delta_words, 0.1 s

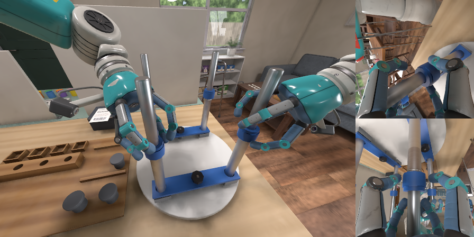R 140 156 193, -74 66 12, -57 -53 -63, 52, tips 0 -40 123, 41 0 123, 0 26 120, -26 0 120. L -37 154 141, 51 66 -55, -84 53 -14, 53, tips 0 40 123, 26 0 120, 0 -26 121, -40 0 123. Base. Head -8 36. Camera 1171, 0 59 81, 100 0 0

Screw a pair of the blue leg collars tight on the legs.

R right 1 up 1 near 1 ccw 10 open 13t500500499i499500500m500512503r488500503 L right 2 away 1 ccw 11 open 10t500499500i512500502m500490502r501500500 B500500500
